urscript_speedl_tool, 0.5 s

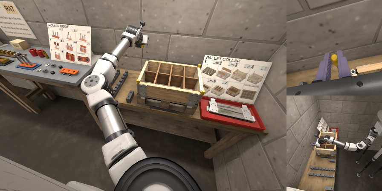R -5 322 813, 22 54 81, 96 1 -26, 15. Base. Camera 1413, 0 73 69, 100 0 0

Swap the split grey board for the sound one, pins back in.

speedl(in_tool([-0.002, 0.051, 0.003, 0.00, -0.01, 0.00]), a=5)
rq_move(254)
set_base([0.000, 0.000, 0.000])
